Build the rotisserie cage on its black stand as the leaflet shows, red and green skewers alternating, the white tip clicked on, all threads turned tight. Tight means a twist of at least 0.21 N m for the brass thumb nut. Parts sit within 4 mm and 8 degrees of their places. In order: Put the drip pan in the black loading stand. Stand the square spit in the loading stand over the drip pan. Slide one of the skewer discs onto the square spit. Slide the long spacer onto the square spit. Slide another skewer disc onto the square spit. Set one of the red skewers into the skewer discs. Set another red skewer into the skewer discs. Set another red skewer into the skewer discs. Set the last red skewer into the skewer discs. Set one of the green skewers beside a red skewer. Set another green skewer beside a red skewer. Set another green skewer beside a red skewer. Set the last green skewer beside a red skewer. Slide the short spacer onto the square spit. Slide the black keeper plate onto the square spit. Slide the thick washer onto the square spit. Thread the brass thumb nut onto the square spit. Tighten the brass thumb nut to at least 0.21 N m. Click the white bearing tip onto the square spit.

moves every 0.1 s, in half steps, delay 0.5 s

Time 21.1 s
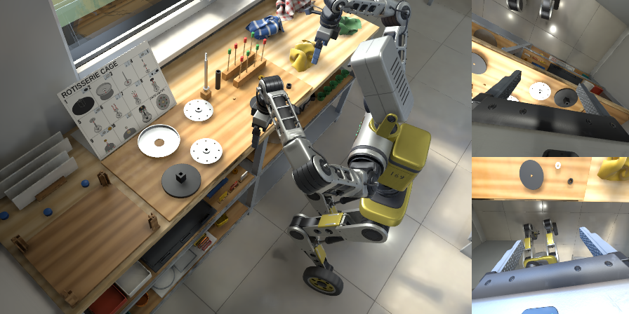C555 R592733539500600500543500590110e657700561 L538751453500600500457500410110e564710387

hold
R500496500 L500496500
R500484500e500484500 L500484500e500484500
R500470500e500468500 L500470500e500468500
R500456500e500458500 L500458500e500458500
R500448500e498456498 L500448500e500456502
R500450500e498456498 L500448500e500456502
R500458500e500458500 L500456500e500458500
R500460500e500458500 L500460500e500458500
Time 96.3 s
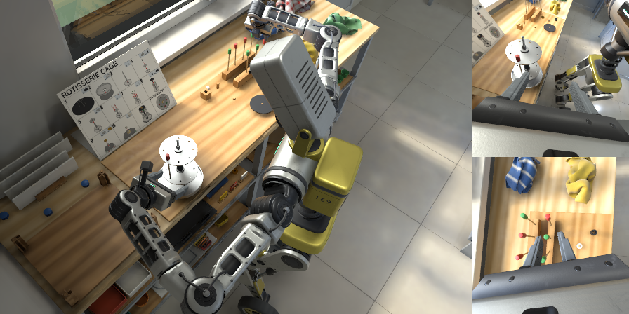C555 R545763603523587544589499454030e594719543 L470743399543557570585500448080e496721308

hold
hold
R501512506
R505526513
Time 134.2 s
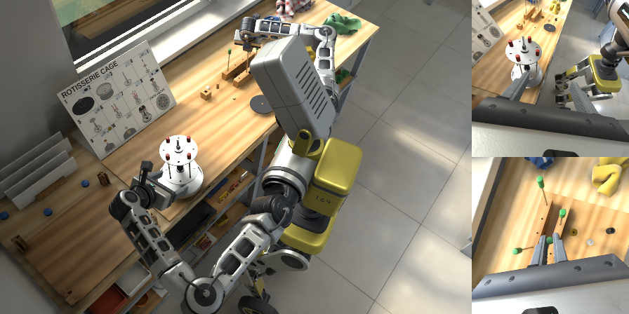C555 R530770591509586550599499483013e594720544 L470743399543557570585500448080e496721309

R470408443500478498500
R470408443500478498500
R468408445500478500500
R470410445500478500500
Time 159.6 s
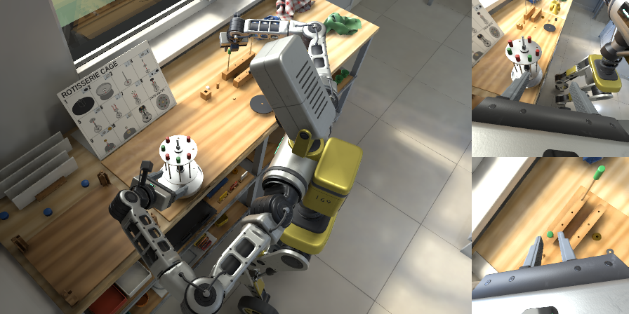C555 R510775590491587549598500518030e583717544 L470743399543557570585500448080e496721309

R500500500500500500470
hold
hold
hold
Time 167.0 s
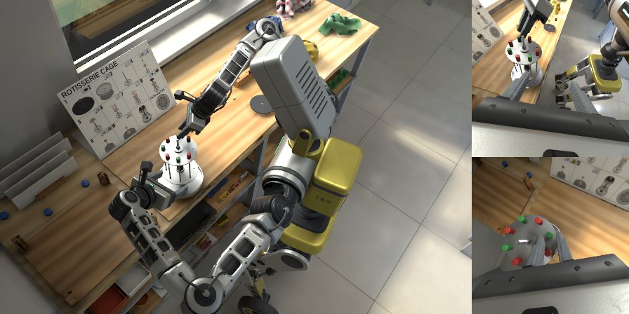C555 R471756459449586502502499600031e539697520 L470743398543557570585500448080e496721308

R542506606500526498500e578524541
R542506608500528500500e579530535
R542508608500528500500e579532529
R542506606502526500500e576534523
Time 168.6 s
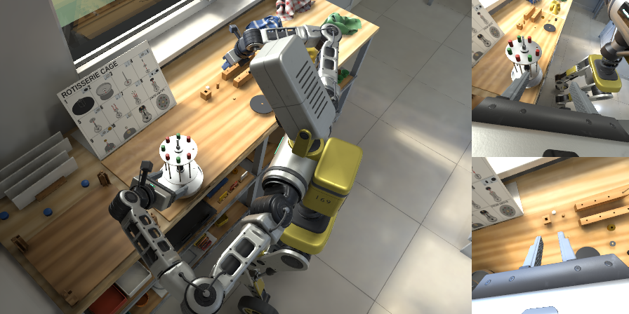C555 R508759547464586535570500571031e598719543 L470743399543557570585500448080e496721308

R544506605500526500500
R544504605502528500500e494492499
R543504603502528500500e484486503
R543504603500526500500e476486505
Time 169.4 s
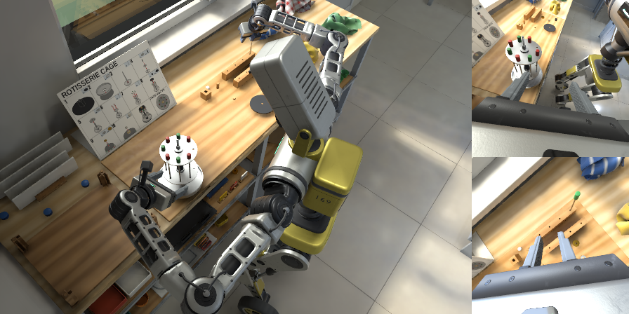C555 R527762594481587546593500538031e604724542 L470743399543557570585500448080e496721308

R501510506502502502500
R498502500
R498500498500500500500
hold
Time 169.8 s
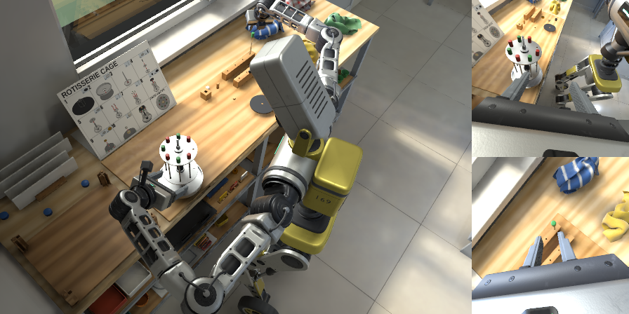C555 R536763615490587548598500521031e598721543 L470743399543557570585500448080e496721308

hold
hold
R497514507
R497528513
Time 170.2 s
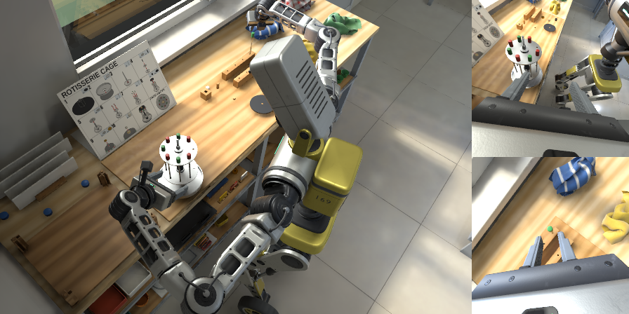C555 R537766617491587549598501518031e597721543 L470743399543557570585500448080e496721308

R497534517
R498534519
R496532519
R495530517
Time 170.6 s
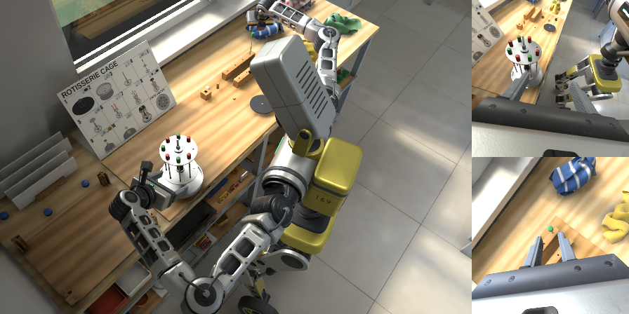C555 R537767618491587549598500518031e596721543 L470743399543557570585500448080e496721309

R497526515
R498520511
R499512506
hold
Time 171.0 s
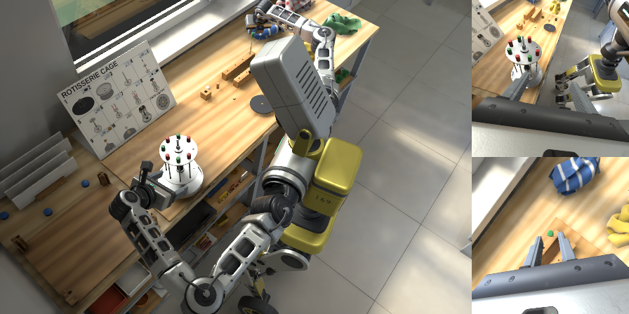C555 R536775622491587549598500518031e592722544 L470743399543557570585500448080e496721308

hold
R500500500500500500470
hold
hold
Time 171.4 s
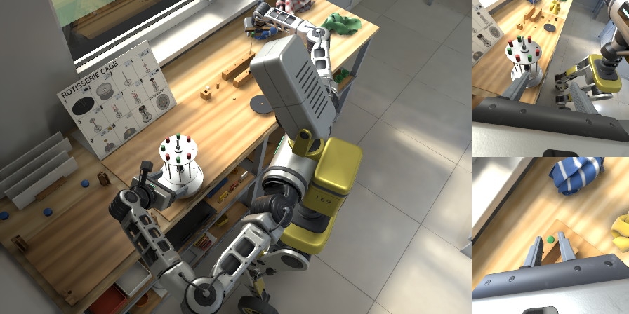C555 R535779624491587549598500518031e589723544 L470743399543557570585500448080e496721308

hold
hold
hold
R502478500
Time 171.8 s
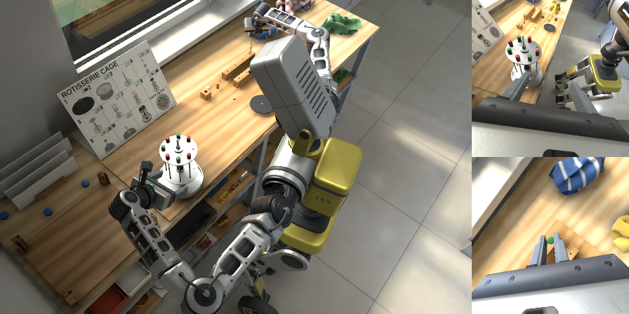C555 R535779624491587549598500518013e589723544 L470743399543557570585500448080e496721308

R502452498
R499430496
R495424487500498500500
R485438456500490500500
R474456424500482500500
R469470406500478500500
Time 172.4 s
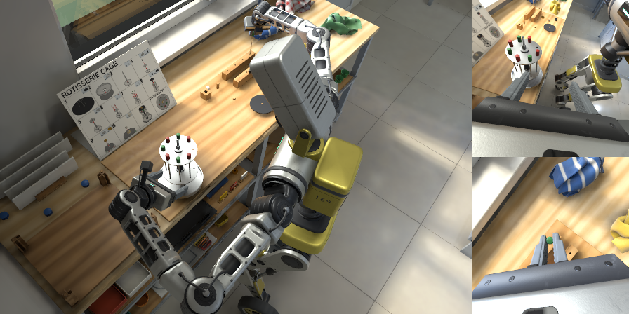C555 R535774624491587549598500518012e590722544 L470743399543557570585500448080e496721309

R468476400500478500500
R467480398500478500500
R465480399498476500500
R465478397498476498500
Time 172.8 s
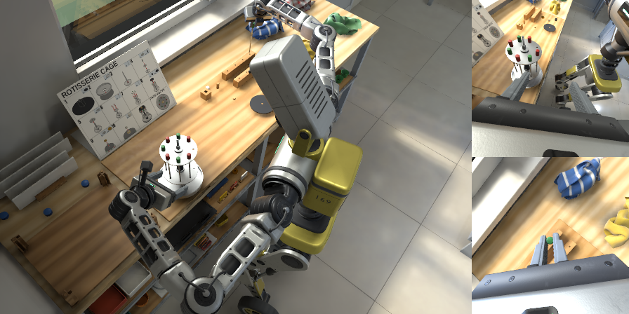C555 R532761615487587548597500525013e596720543 L470743399543557570585500448080e496721309

R465478397498476498500
R465480397500476500500e502490498
R467480398498478500500e496484499
R467478397498476500500
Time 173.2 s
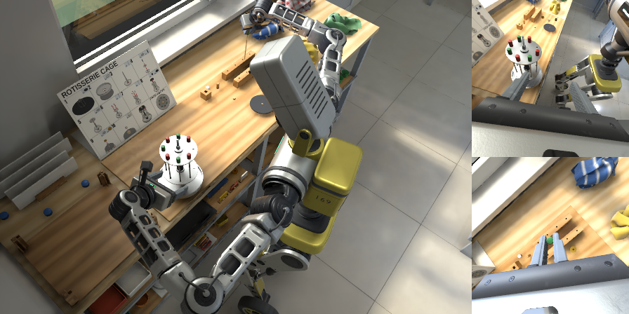C555 R526757596480586547592500539013e602722542 L470743399543557570585500448080e496721309

R465480397498476500500
R467478397500476500500
R467478397500476500500
R467478398498478500500
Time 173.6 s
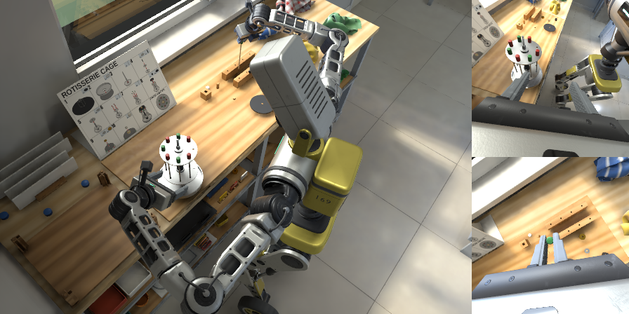C555 R518751571472586542583500556013e603721542 L470743399543557570585500448080e496721309

R467480398498478498500e463458497
R467478398500476498500
R467476398500476500500
R467478398498476500500
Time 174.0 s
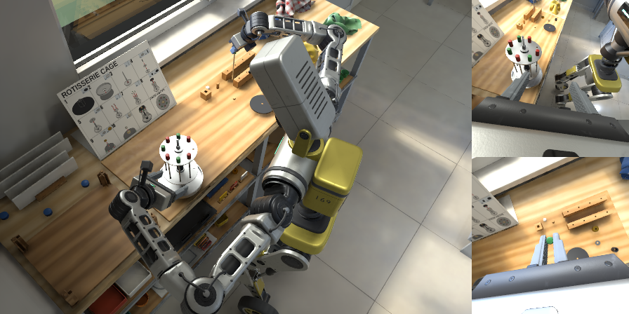C555 R511746549464586536571500570013e599717542 L470743399543557570585500448080e496721309

R467480398498476500500
R469478398498478500500e445450481
R469478398500478500500e444448475
R467476398500476500500e441452469
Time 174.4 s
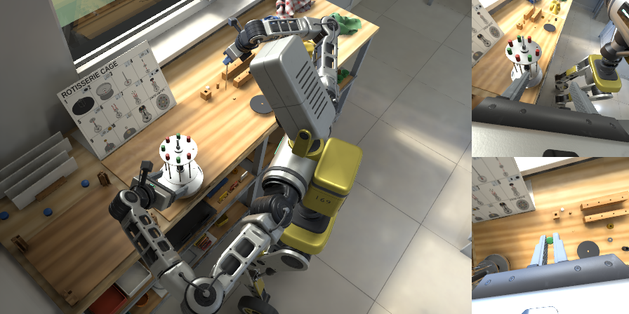C555 R504741526460586530558499581013e590708541 L470743399543557570585500448080e496721309

R467478398498476500500e440458467
R469478398498476502500
R469478398500478502500
R469476398500478500500
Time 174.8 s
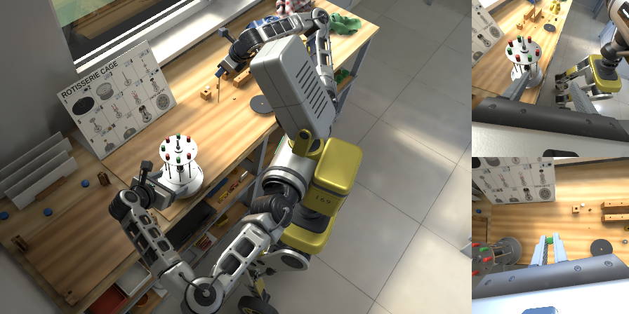C555 R497736504455587522544500590013e577697537 L470743399543557570585500448080e496721309

R469476398500476500500e443468448
R469478398498476500500e446470444
R469478398498476500500e445474442
R470478402500478500500
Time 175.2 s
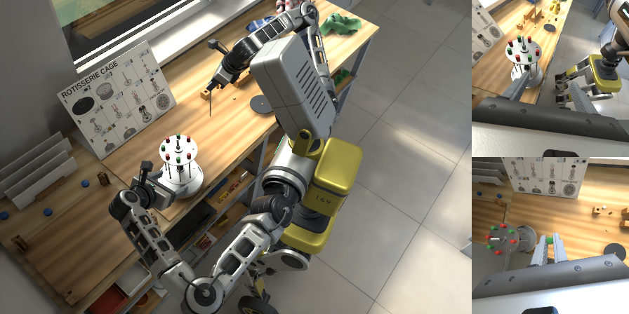C555 R490731482452586514527500596013e563688529 L470743399543557570585500448080e496721309

R474482411500480500500
R481498438498486502500
R490514469498492502500
R496512491
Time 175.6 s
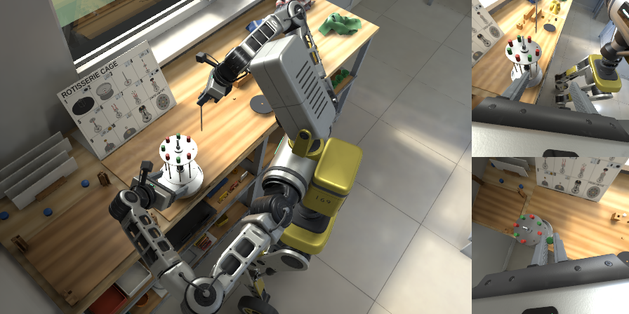C555 R483726459450587505510500600013e551682516 L470743399543557570585500448080e496721309

R500504498
hold
hold
R500508500
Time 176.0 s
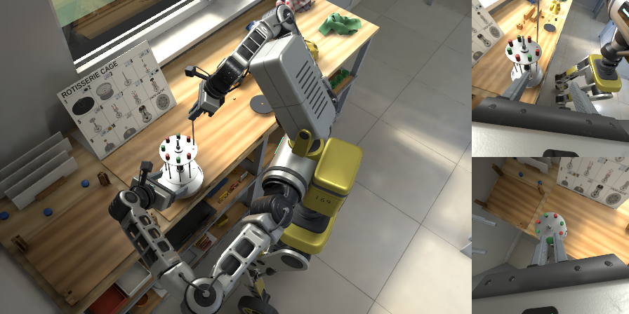C555 R479726445450586500499500600013e543681508 L470743399543557570585500448080e496721309

R500518500502500500500
R500528500
R502538500
R502558500e491512504
R500574500e486516503
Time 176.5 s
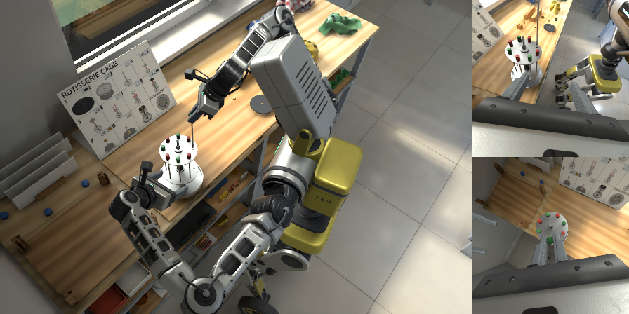C555 R479726445450586499499500600013e542681508 L470743399543557570585500448080e496721308

R500582500e480522502
R500582500e478526500
R502572500e479524498
R502558500e481520498
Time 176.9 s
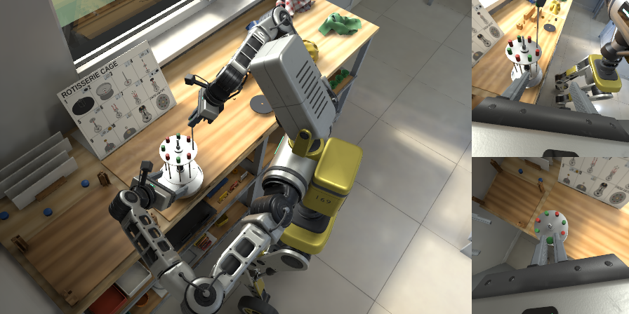C555 R479734445450586500499499600013e541683508 L470743399543557570585500448080e496721308

R500544500e485516499
R500536500e487512498
R500530500
R500524498
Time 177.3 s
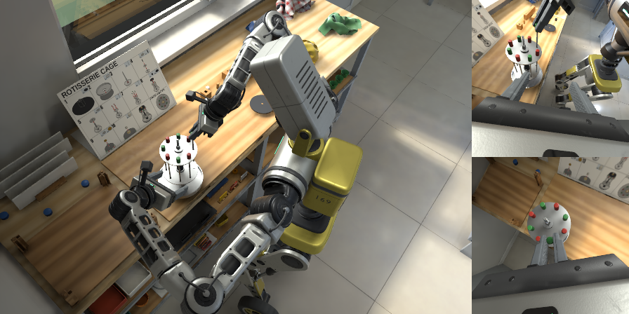C555 R479751445450587500499499600013e536688508 L470743399543557570585500448080e496721309

R502514500
hold
hold
hold
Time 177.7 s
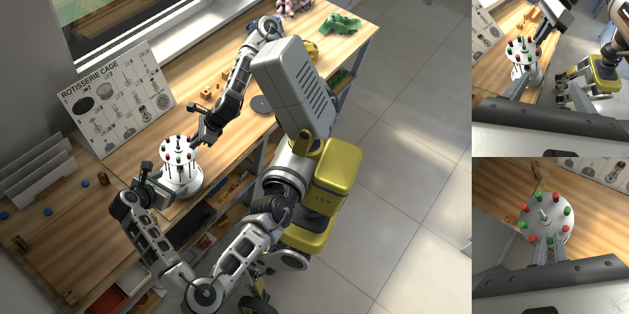C555 R479760445450587500499499600013e534690508 L470743399543557570585500448080e496721309

R498500500500500500511
hold
hold
hold
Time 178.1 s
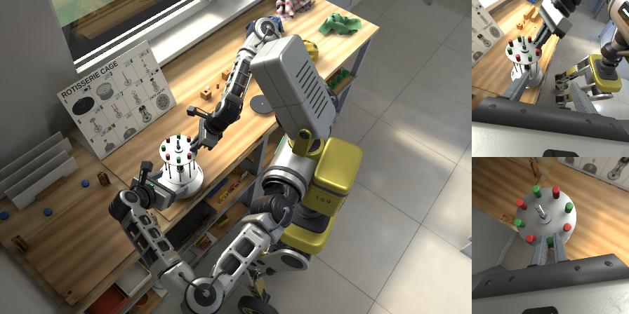C555 R480763445450586500499499600013e532692508 L470743399543557570585500448080e496721308

R502498500
R506488501
R512476500
R520464500
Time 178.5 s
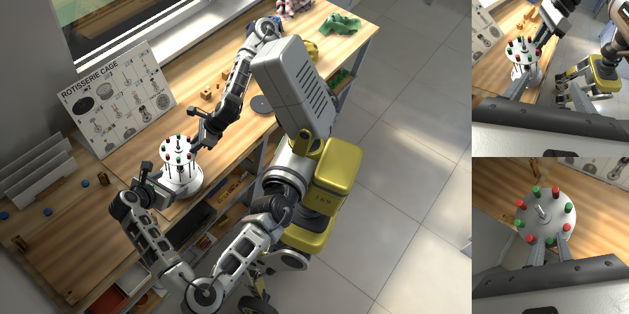C555 R479763445450586500499499600024e532692508 L470743399543557570585500448080e496721308

R524458499
R520464500
R512478500
R504490499
hold
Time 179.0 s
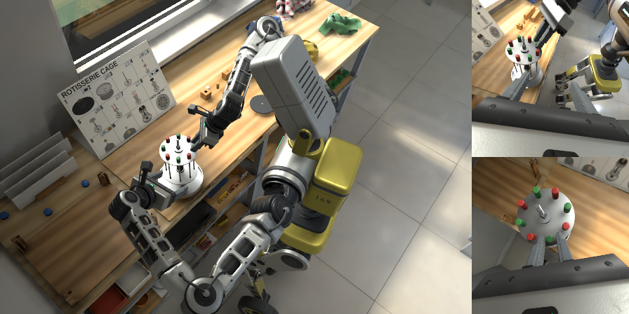C555 R481761445450586500499499600024e534690508 L470743399543557570585500448080e496721308

hold
hold
B500500497
B500500487
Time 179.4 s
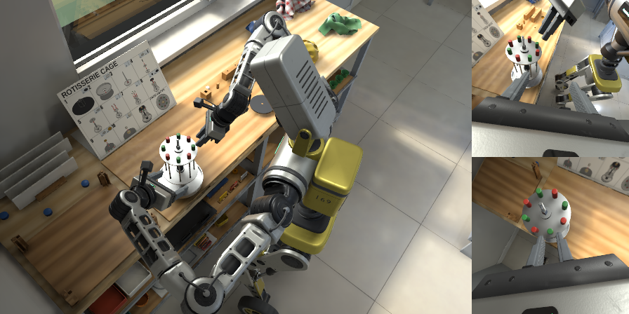C555 R485753445450586500499500600024e538687510 L470743399543557570585500448080e496721308

B500500472
R501500504 B500500458
L499500504 B500500446
B500500437
B500500431
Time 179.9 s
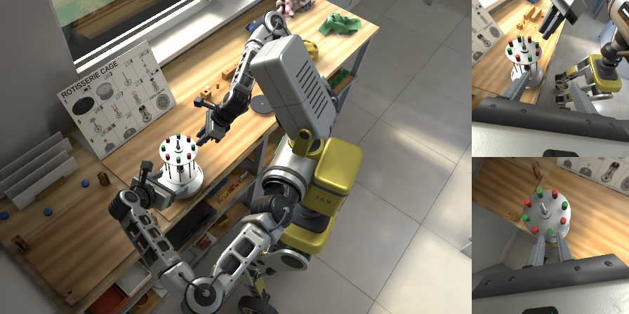C555 R485753445450587500500499600024e539687510 L470743399543557570585500447080e495721310

B500500428
B500500428
B500500431
B500500438
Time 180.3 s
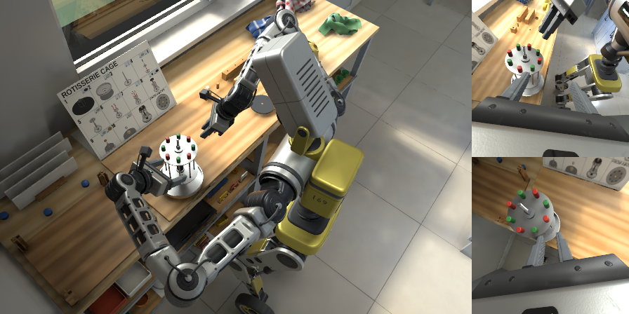C555 R490753457450587507513499599024e555687515 L469743414552557563577500436080e479720323

B500500447
B500500458
L500500498 B500500472
B500500487
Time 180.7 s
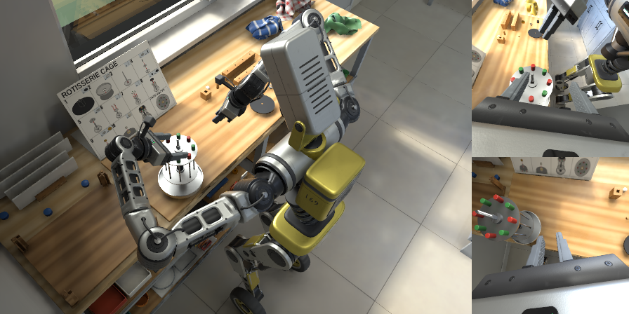C555 R502753474453586518534500594024e577687516 L471743437565557550561500421080e462720346

R498500498 L499500496
hold
hold
hold
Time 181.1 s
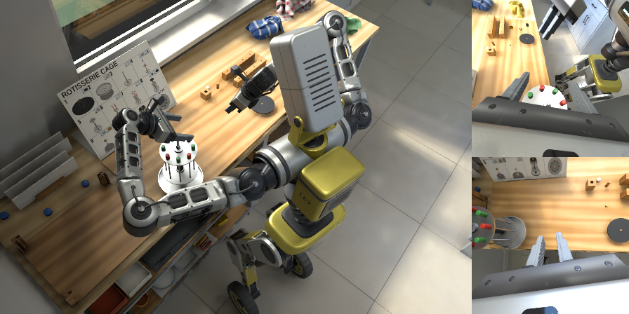C555 R511753484456586524547500588024e588687515 L475743451571557541550500413080e454720359

hold
hold
hold
hold
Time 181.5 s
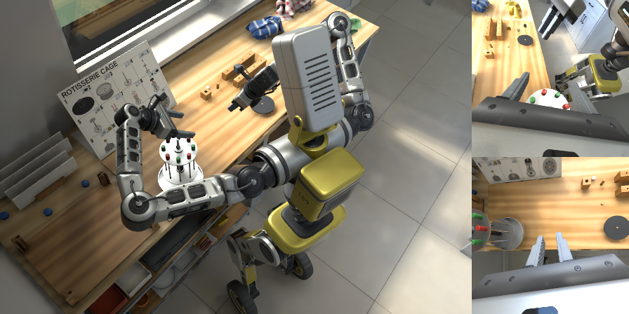C555 R512753485456586525549499587024e590687515 L476743452572557539548500412080e453721361

hold
L502500500500502500500
Le497506505
L502498502500502498500
L500498502502502498500
Le498510500
L502500500
L502500500500502498500e496512503
L502496500502504498500e495512507
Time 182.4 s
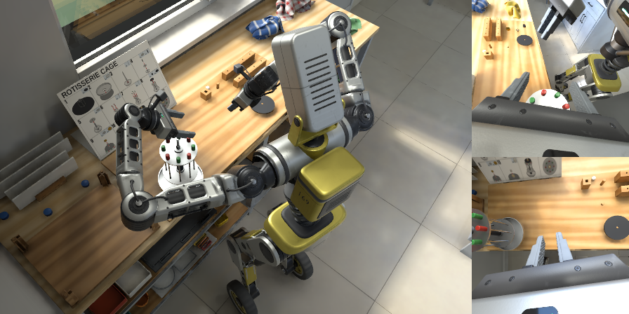C555 R512753485456586525549499587024e590687515 L476743452572557538547500412080e453721362

Le496514503
L500498498502502498500
L500498498502502498500e498512500
Re500504500 L498498498502502498500e498516500
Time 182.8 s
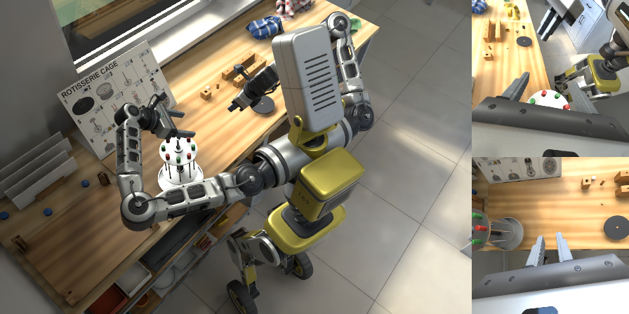C555 R512753485457587525549499587024e590687515 L477743453573556538546500411080e453723363

L497498496502500498500e498516498
Re498500500 L497498495502500498500e500516498
Re496500501 L495498495502500498500e500516498
L493500495501500496500e504514497
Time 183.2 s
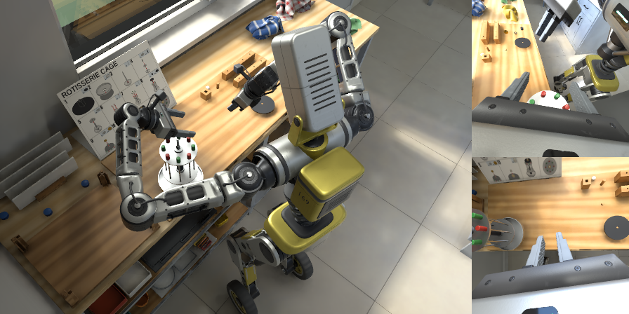C555 R512753485457587525549499587024e590687515 L477742452575555537544500410080e452726363

Re498502500 L493500493e501516496
Re500500502 L492498491502498498500e503518495
L492498491502498498500e505514493
L490498490502498498500e505512493
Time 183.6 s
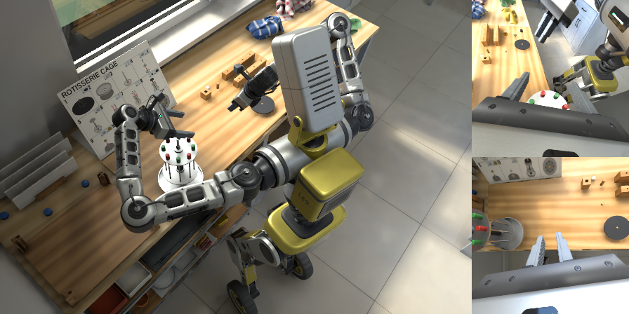C555 R512753485456586525549499587024e590687515 L476742452576553537544501410080e452729363

Re501494496 L487500488502496498500e504514491
L487500488e506514491
L487500486500496500500e506512491
L485500487500496500500e506512491
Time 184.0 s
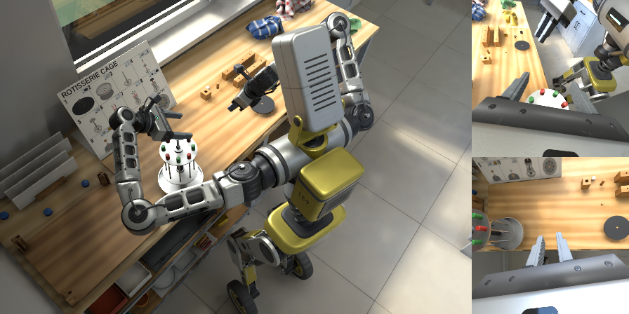C555 R512753485456586525549499587024e590688515 L475742450577551538544500410080e453732362

L485500487500496498500e506512491
L487500484500496498500e506510491
L487500484500496500500e507506486
L487500484500496500500e507504486
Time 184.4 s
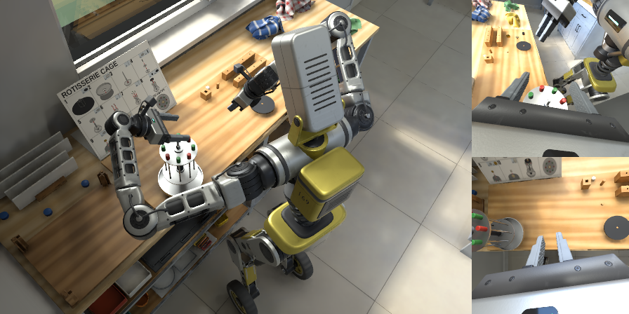C555 R512753485456586525549500587024e590687515 L472741448577549541546501411080e454735360

L487500484500494500500e508508488
L487500484498494500500e508506488
L487500484498496502500
L489500486498496502500
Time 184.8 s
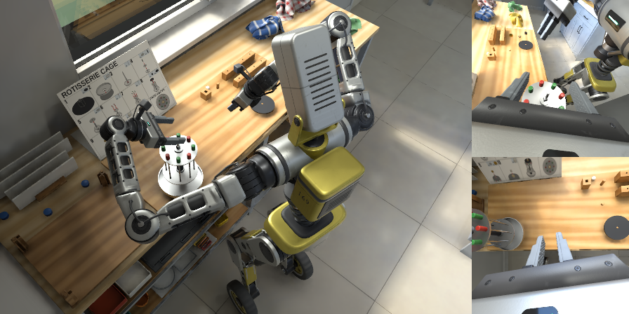C555 R512753485457587525549500587024e590687515 L469741444576549543550500413080e455737357

L489500486498496500500e506504491
L489498486498496500500e506496489
L491498487498496502500e504494491
L494500489e504494491
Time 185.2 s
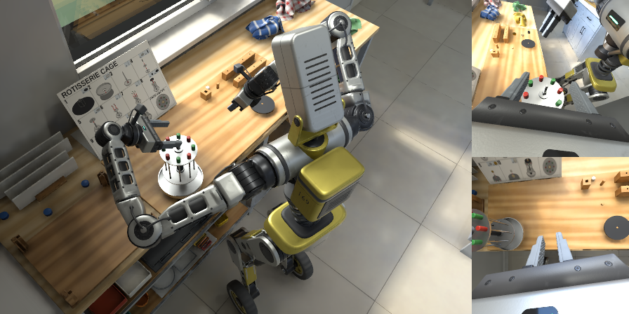C555 R512753485456586525549500587024e590687515 L466741441574549546553500415080e457738355

L494500489498498500500e505498493
L492498489498498500500e503498495
L494498491498498502500e503500495
L497500495498498502500e503500495
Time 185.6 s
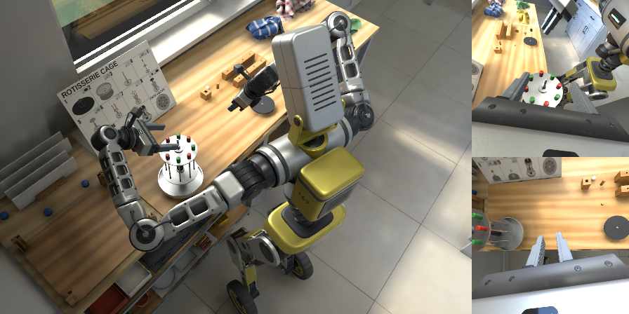C555 R512753485457587525549499587024e590687515 L463741438572550548556500417080e458739353

L497500495e502500498
Le502500498
L498500498
hold
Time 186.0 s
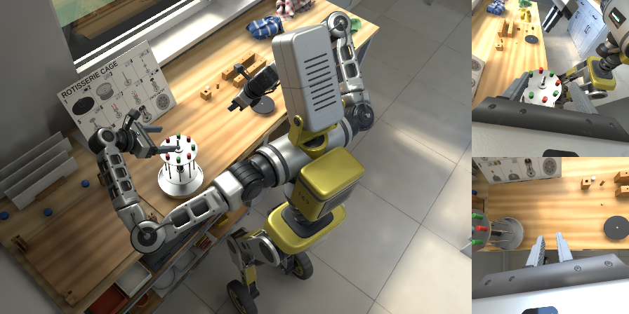C555 R512753485456586525549500587024e590687515 L462741436571551549557499418080e459738352

L500500498498498500500
hold
L500500500500500500500
hold
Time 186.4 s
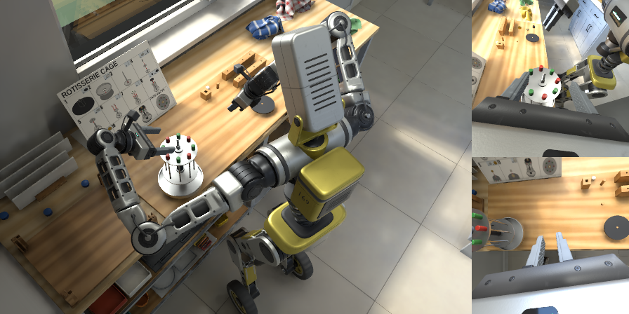C555 R512753485457587525549499587024e590687515 L461741434570552549558499419080e459738351

hold
L498500498500498500500
L491498498500494500500e503500495
L485498497500490500500e505502493
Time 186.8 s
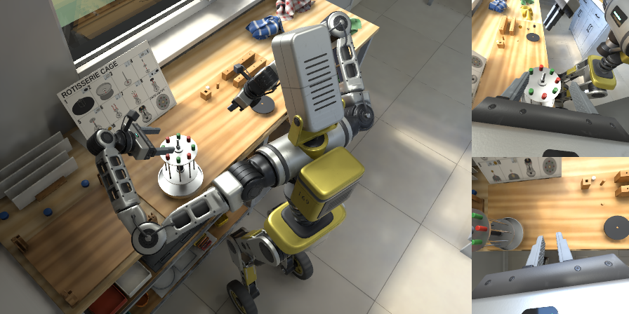C555 R512753485457587525549499587024e590687515 L461741434569553549559499419080e459739351

L480496494500486500500e508508490
L476494491500482500500e510510488
L469494486500476502500e513512485
L463494481498472502500e517516482
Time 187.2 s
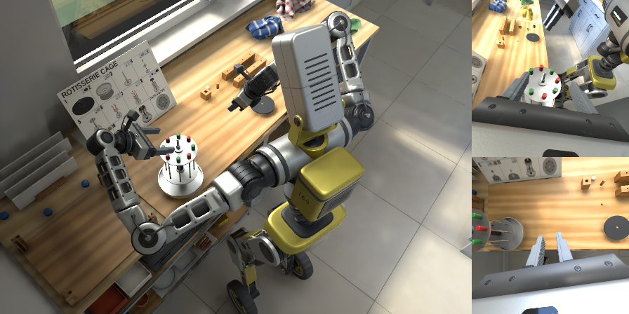C555 R512753485457587525549499587024e590687515 L461741434569553550559499419080e459739351

L458492474498470500500e518512480
L457490468498468500500e520508478
L456488464498468502500e523506475
L457486460498468502500e523504475
